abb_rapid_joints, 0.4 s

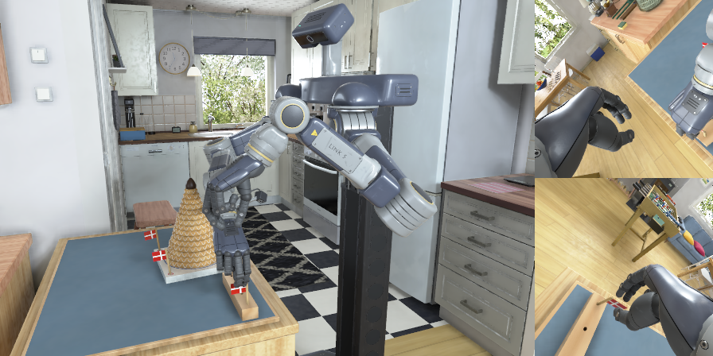R joints -21 71 -82 52 84 -49 -23, 414 280 112, 1 0 -100, 1 100 0, 17, tips 15 31 124, 24 62 125, 6 63 125, -10 40 66, -21 39 59. L joints 78 67 -55 102 72 -90 -2, 457 383 292, 0 0 -100, -98 21 0, 17, tips 15 -31 125, 24 -63 125, 6 -63 126, -10 -40 66, -21 -39 59. Torso joints 639. Base. Camera 634 1098 547, -33 -92 -22, -94 34 -1
T_ROB_R: MoveAbsJ [-20.9,71.5,-82.2,51.9,83.9,-49.2,-22.8], vmax, fine, tool0;
T_ROB_R: g_MoveTo 16.7;
T_ROB_R: Set_thumb [14.7,30.9,124.2];
T_ROB_R: Set_index [23.8,62.4,125.3];
T_ROB_R: Set_middle [6.1,62.7,125.0];
T_ROB_R: Set_ring [-9.9,40.1,66.0];
T_ROB_R: Set_little [-21.2,38.9,59.3];
T_ROB_L: MoveAbsJ [78.4,67.4,-54.5,102.5,72.2,-90.1,-1.6], vmax, fine, tool0;
T_ROB_L: g_MoveTo 17.0;
T_ROB_L: Set_thumb [14.7,-31.0,124.8];
T_ROB_L: Set_index [23.9,-62.8,124.9];
T_ROB_L: Set_middle [6.0,-63.1,125.6];
T_ROB_L: Set_ring [-9.7,-39.8,66.0];
T_ROB_L: Set_little [-21.5,-38.8,59.4];
Set_torso [639.3];
Set_base [0.0,0.0,0.0];

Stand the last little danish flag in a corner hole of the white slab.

T_ROB_R: MoveAbsJ [-21.5,69.7,-82.0,50.2,83.4,-47.8,-24.3], vmax, fine, tool0;
T_ROB_R: g_MoveTo 16.3;
T_ROB_R: Set_thumb [14.6,30.8,124.3];
T_ROB_R: Set_middle [6.1,62.1,125.0];
T_ROB_R: Set_ring [-9.9,40.1,65.7];
T_ROB_R: Set_little [-20.9,38.9,59.3];
T_ROB_L: g_MoveTo 16.9;
T_ROB_L: Set_thumb [14.8,-31.1,124.8];
T_ROB_L: Set_index [23.9,-62.0,124.9];
T_ROB_L: Set_middle [5.9,-63.1,125.6];
T_ROB_L: Set_ring [-9.8,-39.7,65.9];
T_ROB_L: Set_little [-21.3,-38.7,59.5];
